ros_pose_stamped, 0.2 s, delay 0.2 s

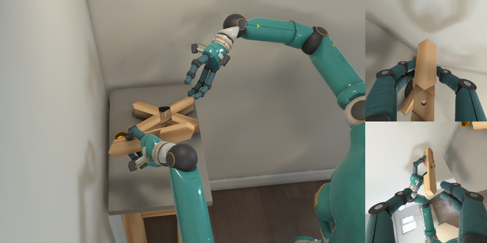R 579 -190 272, 35 88 -33, -19 -28 -94, 57, tips 0 -38 146, 12 36 147, -12 36 146. L 706 -13 183, 71 -42 -56, 41 -39 82, 32, tips 0 24 145, 12 -25 146, -12 -25 147. Base. Camera 417 574 1047, 15 -62 -77, -97 -24 0
right_pose: {position: {x: 0.5788, y: -0.1900, z: 0.2716}, orientation: {x: -0.795, y: 0.184, z: -0.090, w: 0.571}}
right_gripper: {position: 0.0569}
right_thumb: {thumb_x: 0.0000, thumb_y: -0.0376, thumb_z: 0.1456}
right_index: {index_x: 0.0115, index_y: 0.0365, index_z: 0.1466}
right_middle: {middle_x: -0.0115, middle_y: 0.0364, middle_z: 0.1461}
left_pose: {position: {x: 0.7057, y: -0.0129, z: 0.1829}, orientation: {x: 0.794, y: 0.388, z: 0.259, w: 0.391}}
left_gripper: {position: 0.0315}
left_thumb: {thumb_x: 0.0000, thumb_y: 0.0239, thumb_z: 0.1450}
left_index: {index_x: 0.0115, index_y: -0.0246, index_z: 0.1464}
left_middle: {middle_x: -0.0115, middle_y: -0.0248, middle_z: 0.1465}
base: {forward: 0.0000, left: 0.0000, turn_left: 0.000}

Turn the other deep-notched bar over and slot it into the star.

right_pose: {position: {x: 0.5908, y: -0.1517, z: 0.2855}, orientation: {x: -0.734, y: 0.312, z: -0.035, w: 0.603}}
right_gripper: {position: 0.0574}
right_thumb: {thumb_x: 0.0000, thumb_y: -0.0379, thumb_z: 0.1456}
right_index: {index_x: 0.0115, index_y: 0.0368, index_z: 0.1466}
right_middle: {middle_x: -0.0115, middle_y: 0.0367, middle_z: 0.1461}
left_pose: {position: {x: 0.7199, y: -0.0331, z: 0.2104}, orientation: {x: 0.683, y: 0.459, z: 0.197, w: 0.534}}
left_gripper: {position: 0.0171}
left_thumb: {thumb_x: 0.0000, thumb_y: -0.0048, thumb_z: 0.1321}
left_index: {index_x: 0.0115, index_y: -0.0008, index_z: 0.1375}
left_middle: {middle_x: -0.0115, middle_y: -0.0008, middle_z: 0.1375}
base: {forward: 0.0000, left: -0.0001, turn_left: 0.000}
